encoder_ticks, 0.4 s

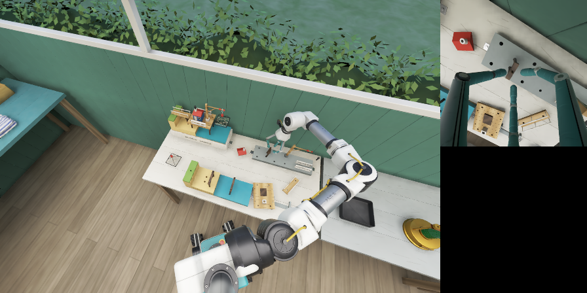R joints 104 81 -116 81 -81 74 -56, 485 -526 127, 6 9 -99, -59 -80 -11, 34, tips 0 -24 199, 20 11 199, -20 11 199. Torso joints 395. Base. Camera 54 -33 1104, 48 -15 -86, -31 -95 -1
3229,2965,732,2969,1130,2892,1414,34,0,-24,199,20,11,199,-20,11,199,395,0,0,2048

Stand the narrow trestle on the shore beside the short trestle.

3214,2961,726,2973,1123,2866,1427,33,0,-23,199,20,11,199,-20,11,199,395,0,0,2048
